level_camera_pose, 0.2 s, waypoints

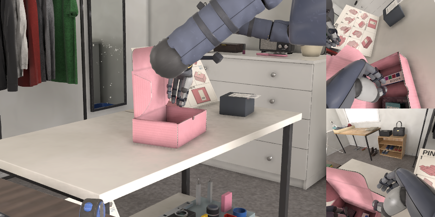R 32 166 1676, -29 73 -61, -90 0 43, 30, tips 15 24 124, 21 69 125, 4 69 125, -12 70 121, -28 72 109. L 61 295 1509, -16 99 -1, -8 -2 -100, 4, tips 15 -37 124, 21 -57 125, 4 -57 125, -13 -57 122, -28 -59 110. Base. Camera 413, 0 21 98, 100 0 0
R508541669471573439410500543030t500500500i500500500m500500500r500500500l500500500 L515574627484599499492498400004t500500500i500500500m500500500r500500500l500500500 B500500500

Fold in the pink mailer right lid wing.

R507543670469572438411500545030l499500500 L515574628483599499488497401004t500500499m500500501r500499500l500499500 B500500501
